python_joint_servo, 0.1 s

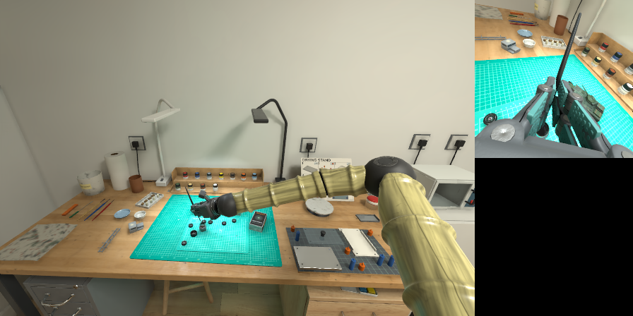R joints 105 34 62 107 -149 -26 78, 849 54 111, 64 57 -51, 67 -74 1, 7. Torso joints 520. Base. Camera 142 -15 645, 91 -15 -38, -16 -99 0
arm.servo_j([1.836, 0.585, 1.076, 1.875, -2.594, -0.455, 1.353])
arm.gripper.move(0.007)
torso.move(0.520)
base.move(0.000, 0.000, 0.000)

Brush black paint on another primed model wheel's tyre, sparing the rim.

arm.servo_j([1.857, 0.559, 1.051, 1.824, -2.562, -0.414, 1.345])
arm.gripper.move(0.000)
